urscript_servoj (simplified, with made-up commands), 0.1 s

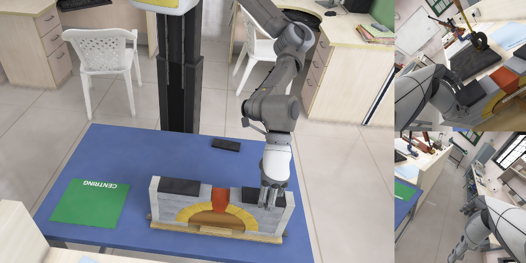R joints 44 106 -33 122 -93 60 -140, 488 -375 496, 0 0 -100, 100 0 0, 104, tips 9 -10 133, 25 112 135, 7 113 135, -11 113 131. L joints 17 61 -24 83 41 -48 36, 644 614 182, 3 3 -100, -96 -28 -4, 43, tips 13 -19 134, 26 -78 135, 7 -78 135, -11 -47 60. Torso joints 906. Base. Camera 1141 606 799, -70 -27 -66, -39 92 4
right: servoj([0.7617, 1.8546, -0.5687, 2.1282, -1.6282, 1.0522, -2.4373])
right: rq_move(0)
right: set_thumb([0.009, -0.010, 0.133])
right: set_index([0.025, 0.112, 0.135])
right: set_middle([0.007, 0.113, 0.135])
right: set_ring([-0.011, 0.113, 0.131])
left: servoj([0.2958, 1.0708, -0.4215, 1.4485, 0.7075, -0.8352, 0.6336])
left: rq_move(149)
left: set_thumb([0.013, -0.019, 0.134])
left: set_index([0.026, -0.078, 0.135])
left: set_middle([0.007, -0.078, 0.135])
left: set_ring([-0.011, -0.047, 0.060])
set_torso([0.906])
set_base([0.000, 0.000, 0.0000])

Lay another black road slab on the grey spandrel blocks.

left: servoj([0.2953, 1.0701, -0.4217, 1.4483, 0.7061, -0.8347, 0.6340])
left: rq_move(186)
left: set_thumb([0.014, -0.026, 0.133])
left: set_index([0.026, -0.074, 0.135])
left: set_middle([0.007, -0.074, 0.134])
set_base([0.000, 0.000, 0.0001])
